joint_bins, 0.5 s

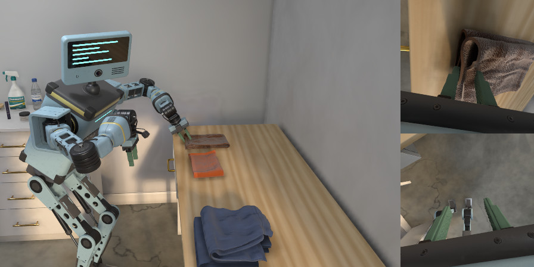R joints 118 43 -77 132 93 -98 80, 384 -152 962, 10 3 -99, 15 -99 -1, 59. L joints 107 78 -92 127 -130 72 -12, 479 397 851, 46 18 -87, 81 31 50, 28. Torso joints 379. Base. Camera 1070 -1653 1772, -22 90 -38, 97 25 1

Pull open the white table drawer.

128 128 128 128 128 128 128 136 130 138 133 152 131 141 136 72 128 128 128 128
